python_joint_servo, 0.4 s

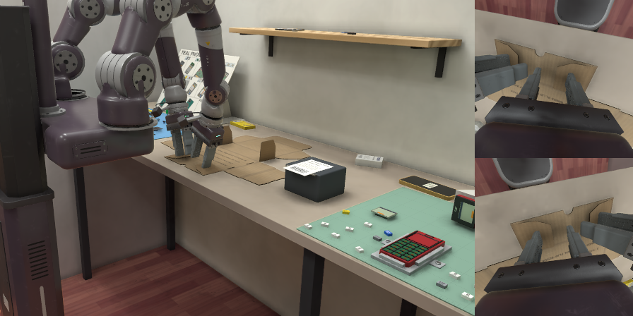R joints -14 25 39 102 59 20 -44, 368 -43 879, -3 30 -95, 0 95 30, 50. L joints -13 28 35 104 60 21 -46, 368 48 879, -4 -31 -95, 1 95 -31, 49. Torso joints 744. Base. Camera -415 -1129 1306, 62 72 -30, 76 -64 2
right.servo_j([-0.243, 0.442, 0.685, 1.779, 1.038, 0.357, -0.764])
right.gripper.move(0.050)
left.servo_j([-0.228, 0.484, 0.616, 1.821, 1.050, 0.361, -0.801])
left.gripper.move(0.049)
torso.move(0.744)
base.move(0.000, 0.000, 0.000)

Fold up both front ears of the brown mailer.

right.servo_j([-0.215, 0.498, 0.391, 1.971, 0.558, 0.326, -0.327])
left.servo_j([-0.201, 0.525, 0.340, 2.006, 0.572, 0.323, -0.364])
left.gripper.move(0.050)
